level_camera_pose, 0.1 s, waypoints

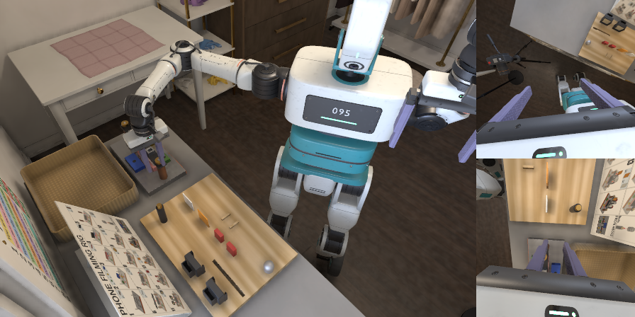R -291 864 746, 0 100 1, -82 1 -58, 39. L 398 516 490, 0 100 0, -95 0 32, 128. Base. Camera 1052, -1 75 67, 100 1 0
R427716437500600501418501442039 L600629372500600500405500532128 B500500500

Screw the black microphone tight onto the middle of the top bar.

R428716432500600500428500430039 L599629372
